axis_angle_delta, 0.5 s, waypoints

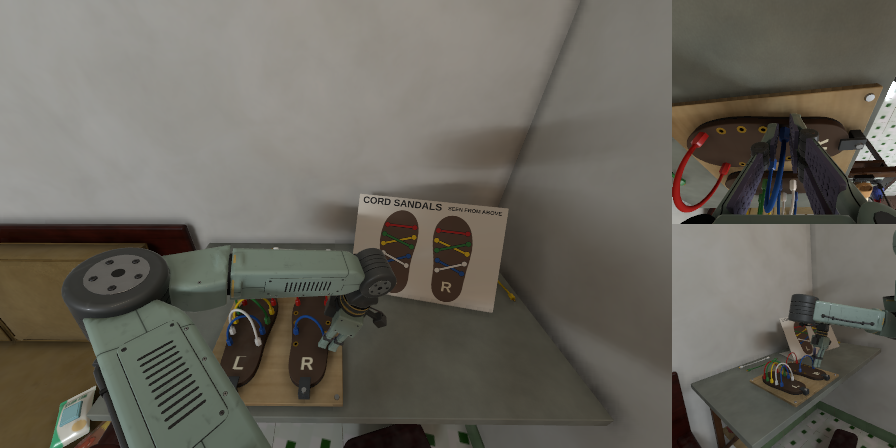R 598 46 52, 4 34 -94, -100 6 -2, 14. Base. Camera 245 6 608, 84 6 -54, 7 -100 0

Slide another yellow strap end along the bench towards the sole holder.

position: 0.1 -0.5 0.7; rotation: -0.29 -0.71 -0.65 0.5; gripper: 2.0
base: 0.0 0.0 0.0
